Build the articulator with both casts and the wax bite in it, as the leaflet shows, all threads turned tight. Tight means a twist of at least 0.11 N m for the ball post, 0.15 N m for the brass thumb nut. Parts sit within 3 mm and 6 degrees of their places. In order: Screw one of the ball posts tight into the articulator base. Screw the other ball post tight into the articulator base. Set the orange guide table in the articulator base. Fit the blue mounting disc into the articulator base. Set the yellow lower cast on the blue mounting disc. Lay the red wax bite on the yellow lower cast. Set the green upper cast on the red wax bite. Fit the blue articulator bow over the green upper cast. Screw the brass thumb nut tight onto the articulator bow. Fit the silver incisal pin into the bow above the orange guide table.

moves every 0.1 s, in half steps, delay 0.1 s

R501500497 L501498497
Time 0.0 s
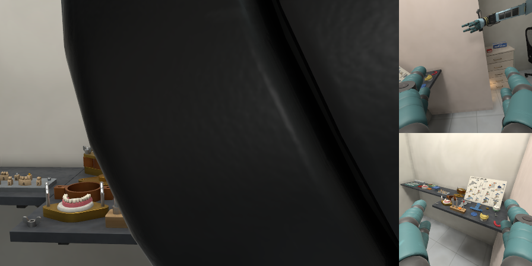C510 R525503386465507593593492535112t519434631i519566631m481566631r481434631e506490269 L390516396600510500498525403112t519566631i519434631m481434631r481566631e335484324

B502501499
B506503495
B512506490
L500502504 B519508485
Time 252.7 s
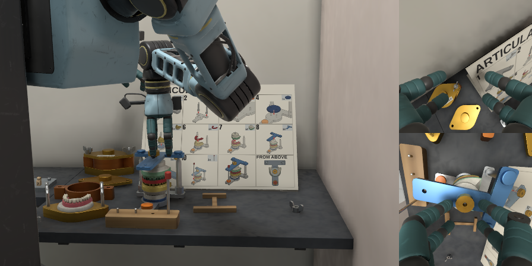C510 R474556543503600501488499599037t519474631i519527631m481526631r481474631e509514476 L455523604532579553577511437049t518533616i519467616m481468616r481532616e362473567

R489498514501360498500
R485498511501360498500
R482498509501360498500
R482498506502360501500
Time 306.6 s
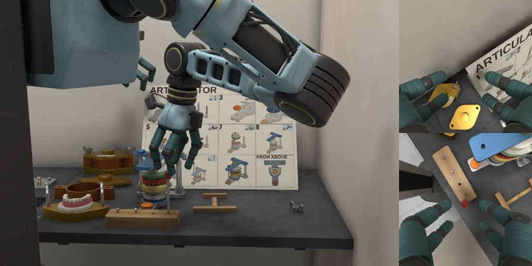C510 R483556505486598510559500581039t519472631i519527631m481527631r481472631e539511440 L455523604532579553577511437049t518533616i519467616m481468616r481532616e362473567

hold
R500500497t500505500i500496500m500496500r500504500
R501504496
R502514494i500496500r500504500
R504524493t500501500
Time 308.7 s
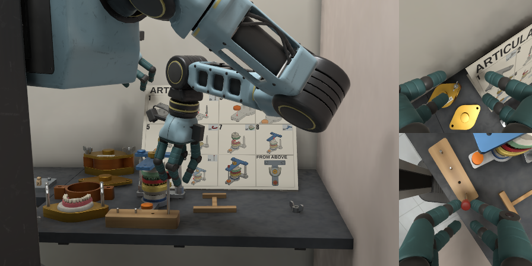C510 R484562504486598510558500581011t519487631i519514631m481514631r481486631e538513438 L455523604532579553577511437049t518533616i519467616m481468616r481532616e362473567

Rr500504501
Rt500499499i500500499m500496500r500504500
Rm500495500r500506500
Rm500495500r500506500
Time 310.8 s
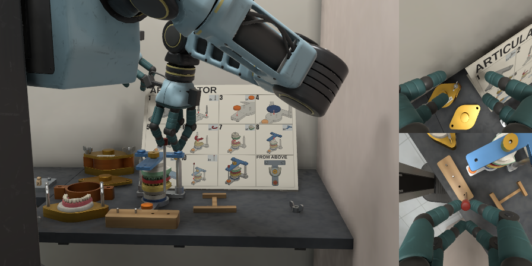C510 R481542508486598510559500581008t519489630i519513630m481505630r481495630e539508446 L455523604531579553577511437049t518533616i519467616m481468616r481532616e362473567

R461376564498504499500e496402616
R459386562498506499500e495380607
R455440551497512497500e484416583
R455500536496516499500e473468555
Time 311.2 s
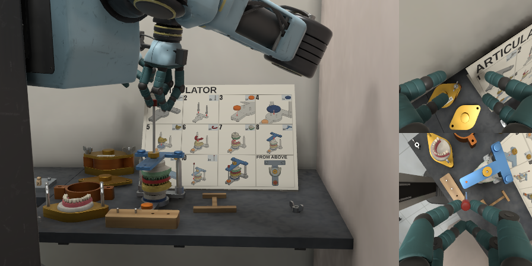C510 R475523519487599509561501579008t519489630i519513630m481505630r481495630e538495464 L455523604531579553577511438049t518533616i519467616m481468616r481532616e362473567

R465544518e476508527
R479554506497508500500
R490540500500504500500
hold
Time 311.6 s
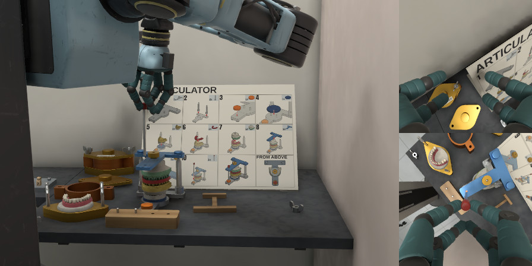C510 R470529523488599508567503575008t519489630i519513630m481505630r481495630e534491471 L455523604532579553577511437049t518533616i519467616m481468616r481532616e362473567

hold
hold
hold
R500500497
R500504497503500500500
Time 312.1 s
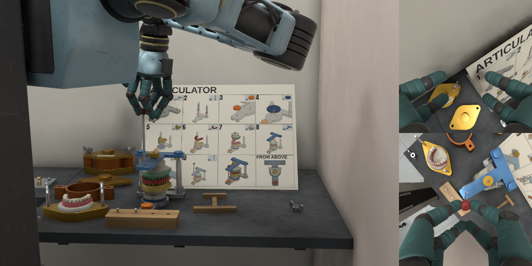C510 R469530523488599508567502574008t519489630i519513630m481505630r481495630e534493471 L455523604532579553577511437049t518533616i519467616m481468616r481532616e362473567

R500508497504500498500
R498510496
R498512496
R500512497
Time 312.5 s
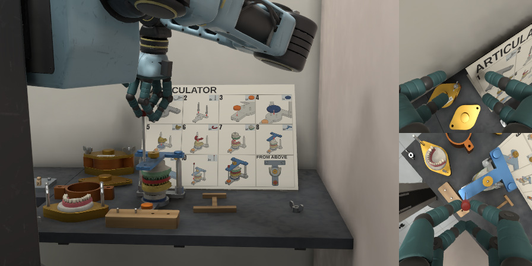C510 R469532523489599510567501574008t519489630i519513630m481505630r481495630e534493471 L455523604532579553577511437049t518533616i519467616m481468616r481532616e362473567

R500514497
R501514496
R501514496
R500498497
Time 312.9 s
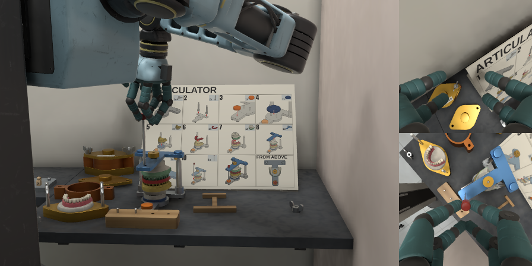C510 R469534523489599510567500574008t519489630i519513630m481505630r481495630e534494470 L455523604532579553577511437049t518533616i519467616m481468616r481532616e362473567

hold
hold
hold
R501500496
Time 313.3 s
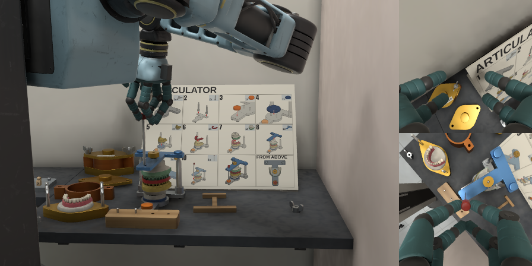C510 R469533523489599510567500574008t519489630i519513630m481505630r481495630e534494470 L455523604532579553577511437049t518533616i519467616m481468616r481532616e362473567

hold
hold
R501492496
R500480497
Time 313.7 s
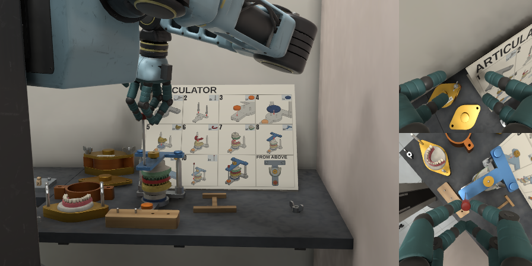C510 R469533523489599510567500574008t519489630i519513630m481505630r481495630e534494470 L455523604532579553577511437049t518533616i519467616m481468616r481532616e362473567

R500478497
hold
hold
hold
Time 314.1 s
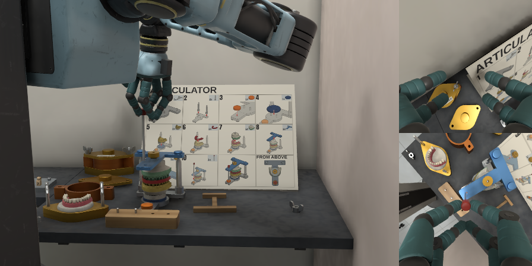C510 R469531522489599510567501574008t519489630i519513630m481505630r481495630e534493471 L455523604532579553577511437049t518533616i519467616m481468616r481532616e362473567

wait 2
R500502497501500498500
R503506497500500497500
R503510497
R503512497
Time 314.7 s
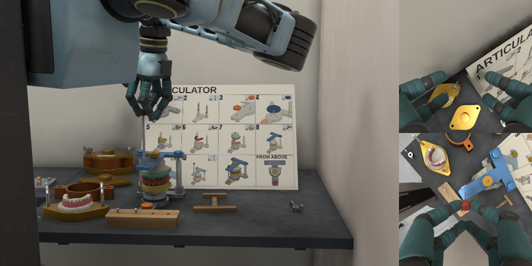C510 R469531523490599510567500574008t519489630i519513630m481505630r481495630e534493471 L455523604532579553577511437049t518533616i519467616m481468616r481532616e362473567

R500514497
R500514497
R500514497
R500514497
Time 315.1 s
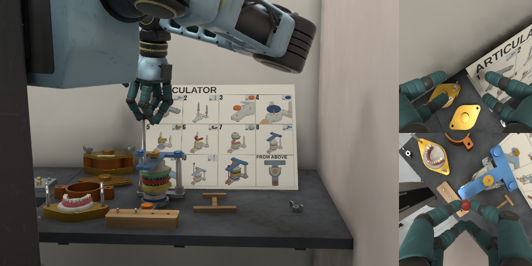C510 R469534523490599509567500574008t519489630i519513630m481505630r481495630e533494471 L455523604532579553577511437049t518533616i519467616m481468616r481532616e362473567

R501514496
R501514496
R501512496
R500512497
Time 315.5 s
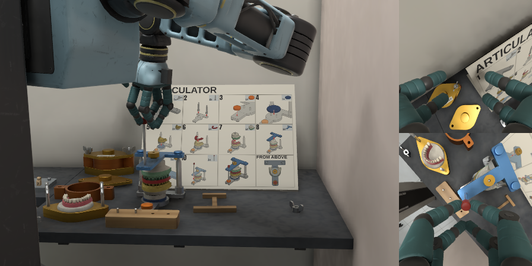C510 R469536523490599509567500574008t519489630i519513630m481505630r481495630e533495470 L455523604532579553577511437049t518533616i519467616m481468616r481532616e362473567

R500512497
R500514497
R500514497
R500514497
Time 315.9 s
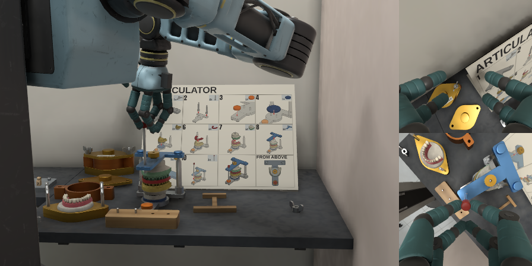C510 R469538523490599509567500574008t519489630i519513630m481505630r481495630e533496470 L455523604532579553577511437049t518533616i519467616m481468616r481532616e362473567

R500512497
R501512496
R501512496
R501514496
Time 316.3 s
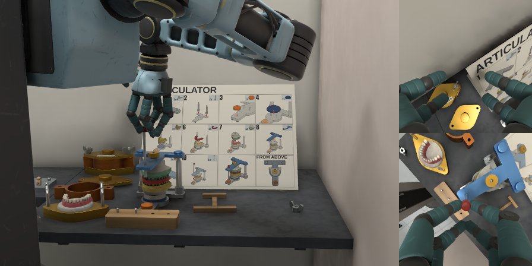C510 R469541523490599509567500574008t519489630i519513630m481505630r481495630e533497469 L455523604532579553577511437049t518533616i519467616m481468616r481532616e362473567

R500514497
R500514497
R500512497
R500512497
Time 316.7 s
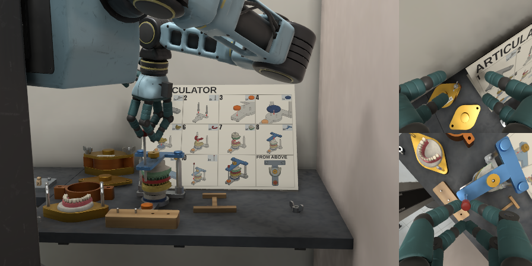C510 R469543523490599509567500574008t519489630i519513630m481505630r481495630e533498469 L455523604532579553577511437049t518533616i519467616m481468616r481532616e362473567

R500512497
R500514497
R500514497i500481491
R500514497
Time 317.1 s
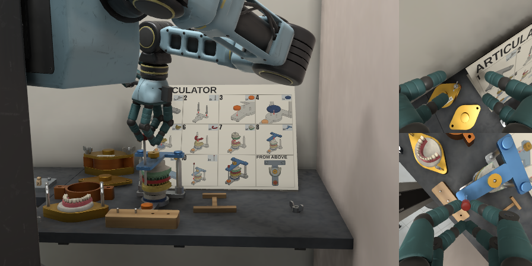C510 R469546523490599509567500574008t519489630i519513630m481505630r481495630e533499468 L455523604532579553577511437049t518533616i519467616m481468616r481532616e362473567

R500512497
R501512496
R501512496
R501512496
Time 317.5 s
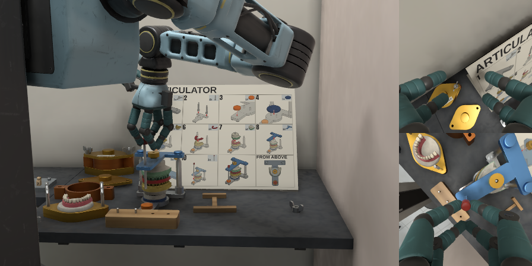C510 R469548523490599509567500574008t519489630i519513630m481505630r481495630e533500468 L455523604532579553577511437049t518533616i519467616m481468616r481532616e362473567

R500514497
R500514497
R500514497
R500512497
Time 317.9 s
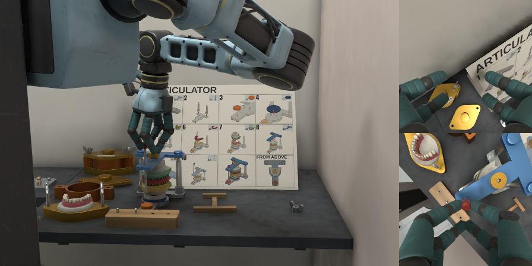C510 R469551523490599509567500574008t519489630i519513630m481505630r481495630e532501467 L455523604532579553577511437049t518533616i519467616m481468616r481532616e362473567

R500512497
R500512497
R500514497
R500514497
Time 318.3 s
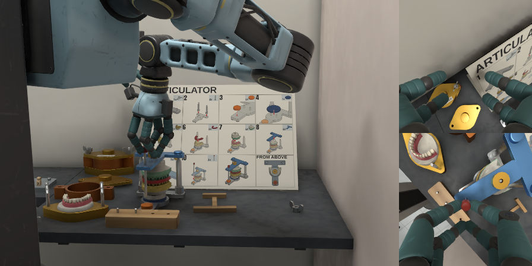C510 R469552523490599509567500574008t519489630i519513630m481505630r481495630e532502467 L455523604532579553577511437049t518533616i519467616m481468616r481532616e362473567

R500514497
R500512497
R500512497
R501512496
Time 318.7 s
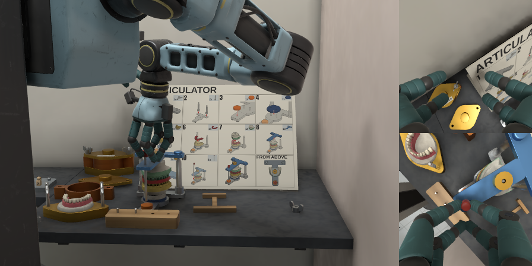C510 R469555523490599509567500574008t519489630i519513630m481505630r481495630e532503467 L455523604532579553577511437049t518533616i519467616m481468616r481532616e362473567

R501512496
R501512496
hold
hold
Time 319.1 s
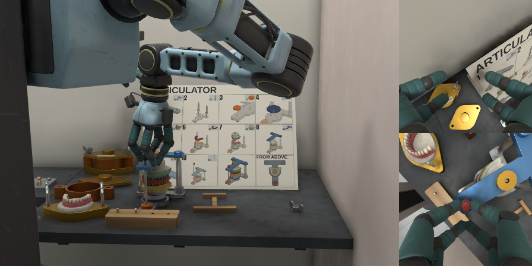C510 R469557522490599509567500574008t519489630i519513630m481505630r481495630e532503466 L455523604532579553577511437049t518533616i519467616m481468616r481532616e362473567

R500498497
hold
hold
hold
hold
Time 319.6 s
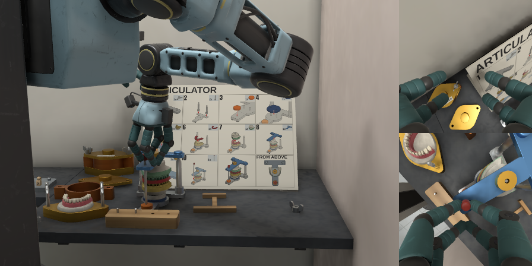C510 R469557522490599509567500574008t519489630i519513630m481505630r481495630e532503466 L455523604532579553577511437049t518533616i519467616m481468616r481532616e362473567

hold
Rt500506498i500489495m500490495r500510495
Rt500501500i500499500m500499500r500501500
Rt500498500i500502500m500502500r500498500
Rt500496500i500504500m500504500r500496500
Rt500490500i500509500m500513500r500487500
Rt500489500i500511500m500513500r500486500
Rt500494500i500506500m500511500
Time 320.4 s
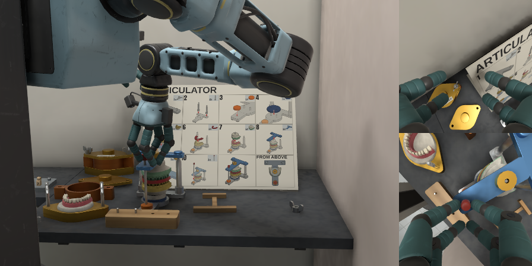C510 R469557522490599509567500574021t519482630i519519631m481513631r481487631e532503466 L455523604532579553577511437049t518533616i519467616m481468616r481532616e362473567

Ri500501500m500506500
Rt500501501m500503500r500497500
hold
hold
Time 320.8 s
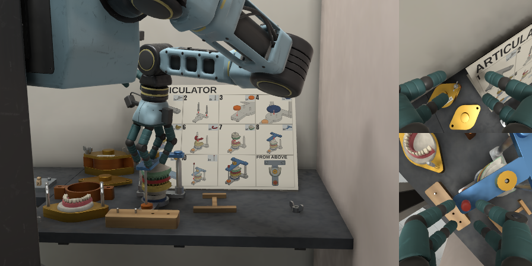C510 R469557522490599509567500574028t519478631i519522631m481521631r481479631e532503466 L455523604532579553577511437049t518533616i519467616m481468616r481532616e362473567

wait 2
R500482497t500489500i500511500m500511500r500489500
R500464497t500484500i500516500m500517500r500484500
R501446496m500515500r500485500
R500438490
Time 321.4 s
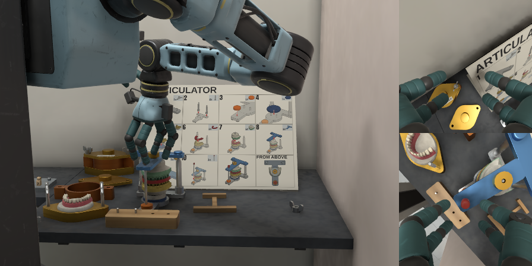C510 R469553523490599509567500574048t519467631i519531631m481532631r481469631e532503466 L455523604532579553577511437049t518533616i519467616m481468616r481532616e362473567

R507430467
R510426438
R513426415
R516428405
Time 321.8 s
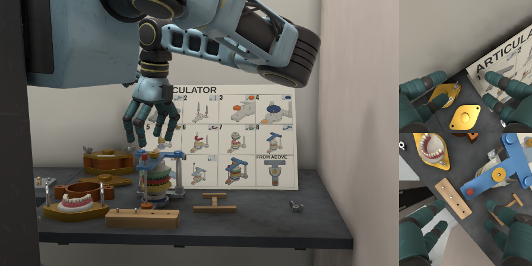C510 R470542517490599510567500574059t519462631i519537631m481537631r481463631e535499466 L455523604532579553577511437049t518533616i519467616m481468616r481532616e362473567

R514442413
R512456432
R506474458498500499500
hold
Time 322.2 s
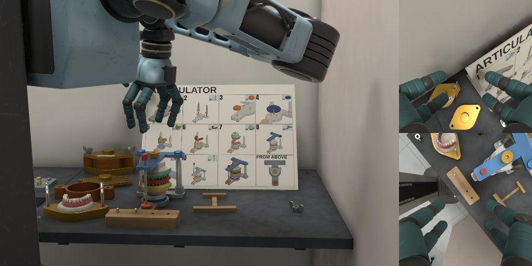C510 R472533504490599510567499574059t519462631i519537631m481537631r481462631e540497459 L455523604532579553577511437049t518533616i519467616m481468616r481532616e362473567

hold
hold
hold
hold
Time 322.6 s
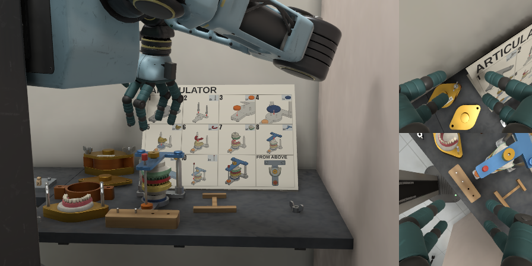C510 R472532503490599510567499574059t519462631i519537631m481537631r481462631e541496459 L455523604532579553577511437049t518533616i519467616m481468616r481532616e362473567

hold
hold
hold
hold
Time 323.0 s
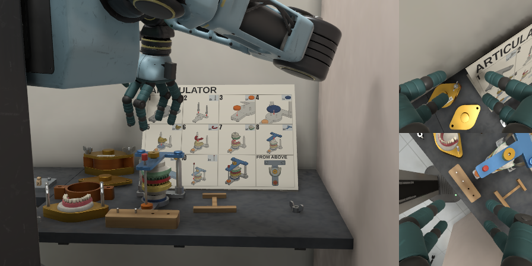C510 R472532503490599510567499574059t519462631i519537631m481537631r481462631e541496459 L455523604532579553577511437049t518533616i519467616m481468616r481532616e362473567

hold
hold
hold
hold
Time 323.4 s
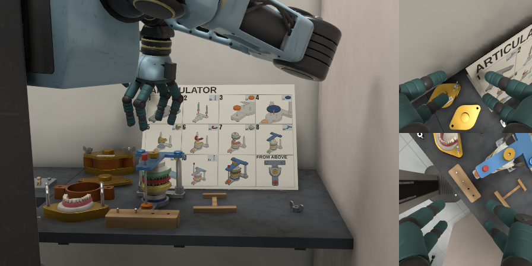C510 R472532503490599510567499574059t519462631i519537631m481537631r481462631e541496459 L455523604532579553577511437049t518533616i519467616m481468616r481532616e362473567

done
